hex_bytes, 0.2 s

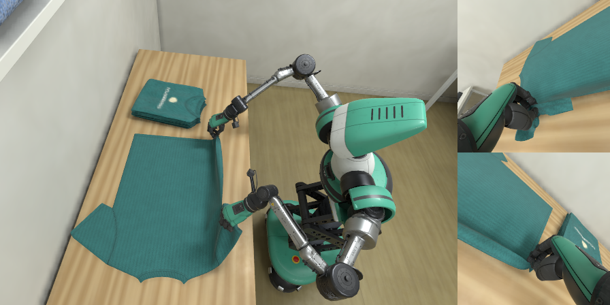R 57 1063 930, 9 100 0, -100 9 0, 0, tips 16 54 119, 23 57 126, 3 57 125, -12 50 122, -28 51 109. L 113 1001 456, 0 100 0, 96 0 29, 0, tips 17 -50 119, 21 -62 126, 3 -55 125, -13 -51 122, -27 -53 109. Base. Camera 1134, 9 79 61, 99 -11 0

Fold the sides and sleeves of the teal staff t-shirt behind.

7FC8517B38347EE7FFFFF80080080080080080080080080080080080080080080083B74675D7F9800891FFF800800800800800800800800800800800800800800800800800800
